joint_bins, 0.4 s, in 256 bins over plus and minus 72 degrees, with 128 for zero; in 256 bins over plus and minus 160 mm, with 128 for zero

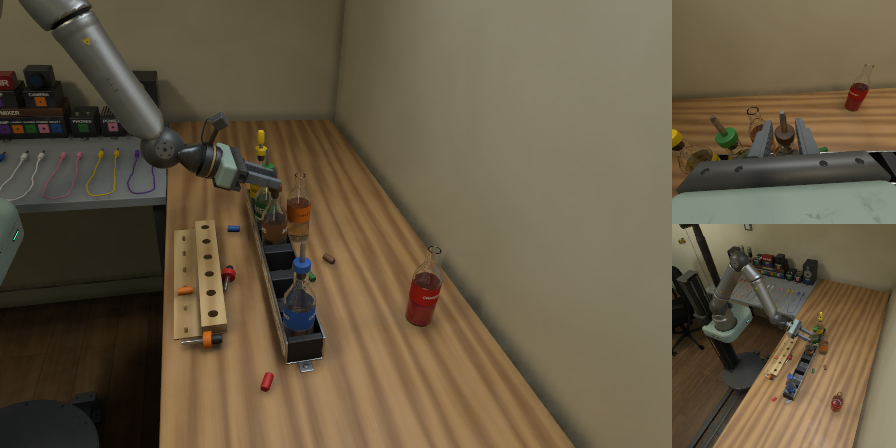R joints -26 30 -27 123 -8 -41 18, 663 34 201, 93 5 -37, 6 -100 0, 32. Torso joints 511. Base. Camera 516 -839 655, 27 80 -53, 96 -27 9

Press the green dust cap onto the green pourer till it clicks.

128 124 128 131 127 130 127 74 128 128 128 128
